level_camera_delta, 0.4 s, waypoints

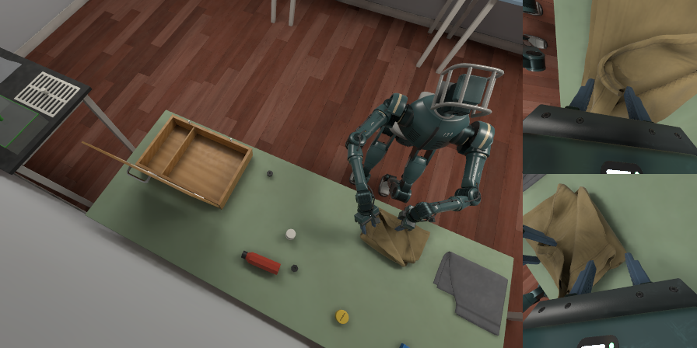R 508 1338 298, 31 82 -47, -83 0 -55, 53. L 681 1381 330, -8 100 -4, -43 -7 -90, 54. Base. Camera 2235, -1 91 40, 100 1 0

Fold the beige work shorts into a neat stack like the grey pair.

R500500500 L502499503500500500488 B500500500
